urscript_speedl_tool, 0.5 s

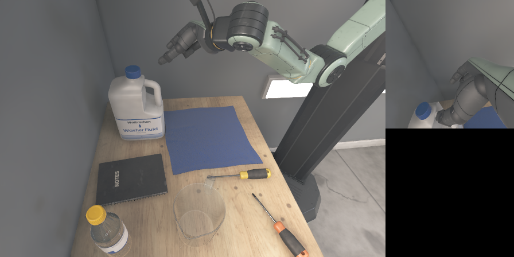R -59 266 565, -78 62 11, 15 0 99, 51, tips 19 8 149, 20 104 150, 8 52 89, -13 49 79. Camera 594, 4 72 70, 100 -5 0

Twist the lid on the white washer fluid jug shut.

halt
